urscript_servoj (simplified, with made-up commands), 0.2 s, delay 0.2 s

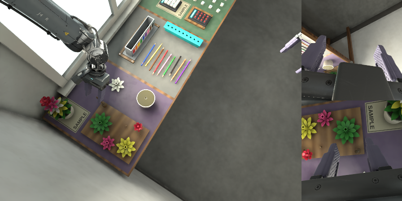R joints -6 83 -78 109 23 -49 -52, 174 -545 202, 33 -43 -84, -81 -58 -2, 50. L joints 60 58 -93 106 -47 -13 -152, 413 219 287, 11 -32 -94, 97 -15 17, 94. Torso joints 665. Base. Camera 481 -441 957, -24 12 -96, 44 90 1
right: servoj([-0.1121, 1.4498, -1.3553, 1.8953, 0.3967, -0.8566, -0.9132])
right: rq_move(119)
left: servoj([1.0422, 1.0043, -1.6282, 1.8510, -0.8241, -0.2267, -2.6585])
left: rq_move(0)
set_torso([0.665])
set_base([0.000, 0.000, 0.0000])

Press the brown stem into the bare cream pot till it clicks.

right: servoj([-0.1139, 1.4462, -1.3587, 1.8823, 0.3852, -0.8469, -0.9351])
set_base([0.000, 0.000, -0.0002])
